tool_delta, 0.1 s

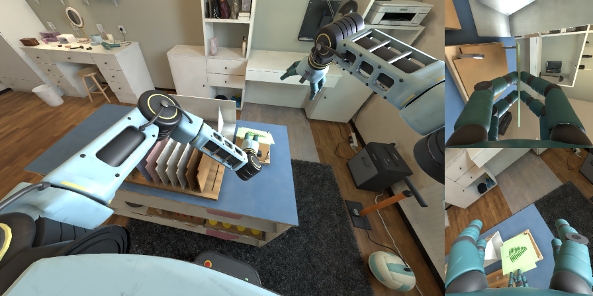R 292 268 542, 14 79 60, 76 30 -58, 112, tips 19 -66 131, 19 66 131, -19 66 131, -19 -66 131. L 124 494 462, 19 38 91, 15 -92 36, 0, tips 19 7 131, 19 -6 130, -19 -6 131, -19 7 131. Base. Head 17 50. Camera 1424, 0 76 64, 100 0 0

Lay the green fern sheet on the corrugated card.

R500500500500500500500t500500500i500500500m500500500r500500500 L499490504t500487494i500523485m500524486r500478487 B500500500
